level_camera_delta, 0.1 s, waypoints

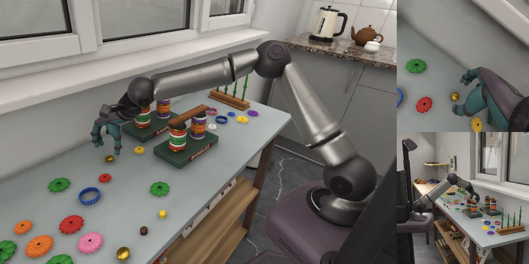R -245 478 647, -6 99 -11, -87 0 50, 60, tips 15 8 125, 24 83 125, 6 83 125, -10 40 66, -22 39 60. Base. Camera 536, 4 53 85, 100 -8 0

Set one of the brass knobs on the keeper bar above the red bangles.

R500500500504485499495t500503500i500497500m500498500r500500501l500500501 B499501500
